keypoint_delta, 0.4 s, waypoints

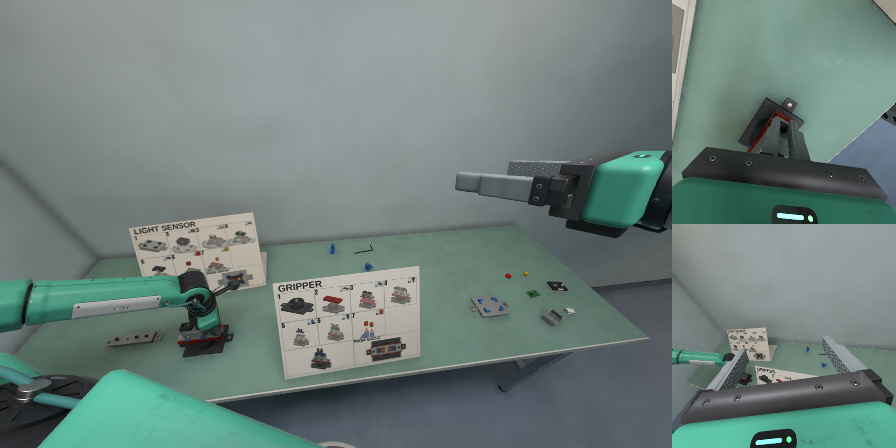R 201 132 256, -51 32 80, 86 11 51, 110. L -372 704 337, -1 100 0, 51 0 -86, 13. Base. Head 15 40. Camera 1638, 0 64 77, 100 0 0

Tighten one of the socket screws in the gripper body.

R500500500500500499500500499 L501500494477500509522500490 B500500500
